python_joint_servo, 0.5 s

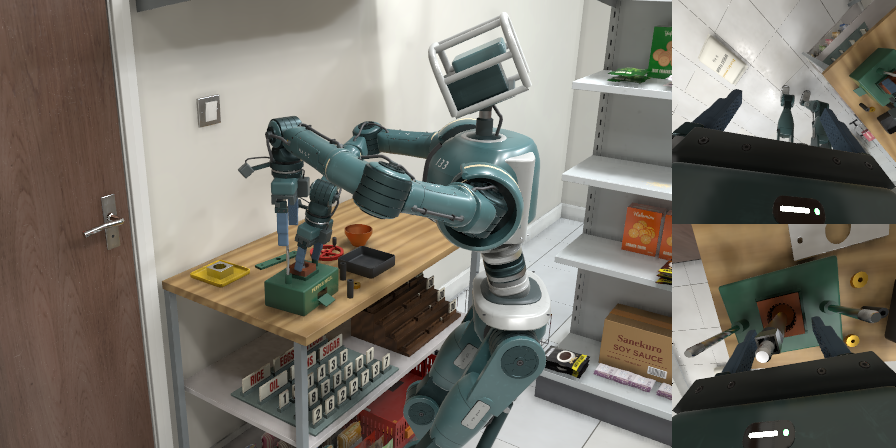R joints 89 34 -105 108 -111 78 102, 462 -134 118, 23 -10 -97, -41 -91 0, 74. L joints 122 50 -104 100 112 -97 50, 442 238 354, 0 0 -100, 0 -100 0, 110. Torso joints 413. Base. Camera 181 1635 904, 11 -93 -35, -99 -11 0
right.servo_j([1.545, 0.598, -1.828, 1.881, -1.933, 1.361, 1.777])
right.gripper.move(0.074)
left.servo_j([2.122, 0.865, -1.808, 1.754, 1.951, -1.695, 0.869])
left.gripper.move(0.110)
torso.move(0.413)
base.move(0.000, 0.000, 0.000)

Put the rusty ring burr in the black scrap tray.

right.servo_j([1.510, 0.593, -1.844, 1.867, -1.972, 1.334, 1.787])
